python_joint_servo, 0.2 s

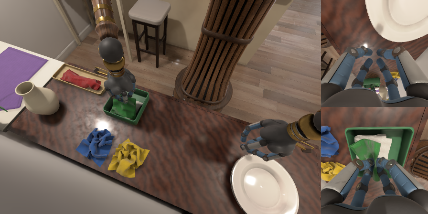R joints 53 97 -117 91 94 -59 -99, 733 -406 98, 8 0 -100, -69 72 -5, 5, tips 0 -11 181, 13 3 182, 2 13 182, -11 -1 183. L joints 46 85 -103 92 93 -61 -93, 756 187 117, 10 -30 -95, 73 67 -14, 24, tips 0 22 179, 22 0 179, 0 -22 179, -22 0 179. Torso joints 354. Base. Camera 1036 -112 745, -44 -15 -88, -35 93 2
right.servo_j([0.933, 1.693, -2.048, 1.586, 1.647, -1.028, -1.720])
right.gripper.move(0.005)
right.move_thumb(0.000, -0.011, 0.181)
right.move_index(0.013, 0.003, 0.182)
right.move_middle(0.002, 0.013, 0.182)
right.move_ring(-0.011, -0.001, 0.183)
left.servo_j([0.807, 1.486, -1.799, 1.599, 1.631, -1.059, -1.630])
left.gripper.move(0.024)
left.move_thumb(0.000, 0.022, 0.179)
left.move_index(0.022, 0.000, 0.179)
left.move_middle(0.000, -0.022, 0.179)
left.move_ring(-0.022, 0.000, 0.179)
torso.move(0.354)
base.move(0.000, 0.000, 0.000)

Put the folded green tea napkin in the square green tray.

right.servo_j([0.930, 1.682, -2.056, 1.583, 1.651, -1.044, -1.723])
right.gripper.move(0.000)
right.move_thumb(0.000, -0.002, 0.176)
right.move_index(0.000, 0.000, 0.175)
right.move_middle(0.000, 0.001, 0.175)
right.move_ring(0.002, 0.000, 0.176)
